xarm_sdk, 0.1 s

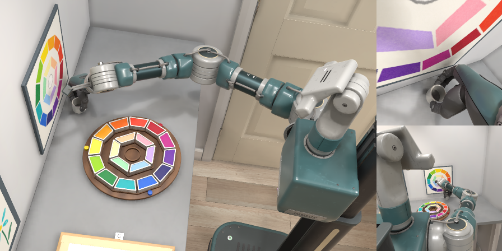R 752 -154 39, 10 11 -99, 72 -70 -1, 35, tips 15 21 124, 24 70 126, 6 71 125, -10 41 57, -21 41 52. Base. Camera 359 693 1181, 2 -60 -80, -98 -19 11
arm.set_servo_cartesian([752.2, -154.0, 39.4, -179.7, -8.7, 45.7])
arm.set_gripper_position(308)
arm.move_thumb(14.8, 21.1, 124.0)
arm.move_index(23.5, 70.2, 125.6)
arm.move_middle(5.8, 71.5, 125.0)
arm.move_ring(-9.7, 41.1, 57.4)
arm.move_little(-21.5, 41.4, 51.8)
base.move(0.0, 0.0, 0.0)

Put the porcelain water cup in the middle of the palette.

arm.set_servo_cartesian([732.1, -141.1, 65.6, -179.6, -8.6, 45.7])
arm.set_gripper_position(175)
arm.move_thumb(16.2, 37.7, 120.4)
arm.move_index(22.5, 60.6, 123.6)
arm.move_middle(5.6, 63.9, 123.0)
arm.move_ring(-10.5, 41.8, 56.8)
arm.move_little(-21.1, 41.2, 51.8)
base.move(0.1, 0.2, 0.0)
